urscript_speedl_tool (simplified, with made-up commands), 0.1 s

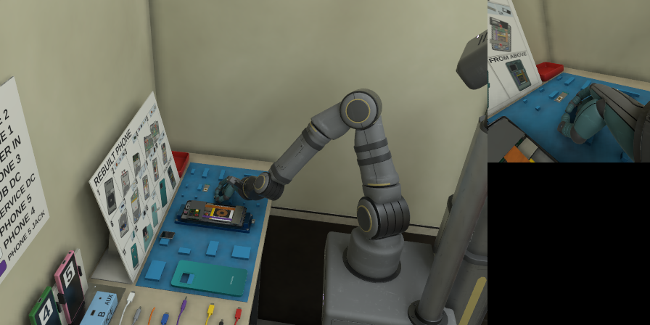R -58 924 1154, -72 69 -2, -2 0 100, 0, tips 15 30 90, 16 47 91, 5 37 54. Base. Camera 928, 2 57 82, 100 -3 0

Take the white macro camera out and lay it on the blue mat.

speedl(in_tool([-0.007, 0.001, -0.001, 0.00, 0.00, 0.00]), a=5)
rq_move(255)
set_thumb([0.000, 0.000, 0.000])
set_index([0.000, 0.000, 0.000])
set_middle([0.000, 0.000, 0.000])
set_base([0.000, 0.000, 0.00])
